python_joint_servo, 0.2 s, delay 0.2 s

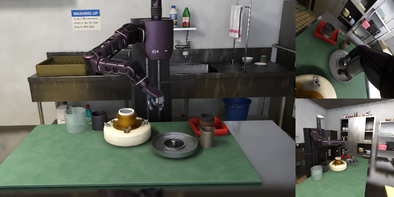R joints 59 50 -68 97 84 -54 -22, 509 -136 167, 0 0 -100, 48 87 0, 16, tips 13 20 105, 13 60 106, 5 36 62, -8 34 55, -18 33 50. Torso joints 750. Base. Camera 1614 -430 601, -92 21 -32, 23 97 -2
arm.servo_j([1.032, 0.877, -1.193, 1.690, 1.459, -0.949, -0.391])
arm.gripper.move(0.016)
arm.move_thumb(0.013, 0.020, 0.105)
arm.move_index(0.013, 0.060, 0.106)
arm.move_middle(0.005, 0.036, 0.062)
arm.move_ring(-0.008, 0.034, 0.055)
arm.move_little(-0.018, 0.033, 0.050)
torso.move(0.750)
base.move(0.000, 0.000, 0.000)

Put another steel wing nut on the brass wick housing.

arm.servo_j([1.030, 0.880, -1.192, 1.688, 1.464, -0.948, -0.398])
arm.move_thumb(0.013, 0.019, 0.105)
arm.move_middle(0.005, 0.037, 0.062)
arm.move_little(-0.017, 0.033, 0.049)
base.move(0.018, 0.079, -0.223)
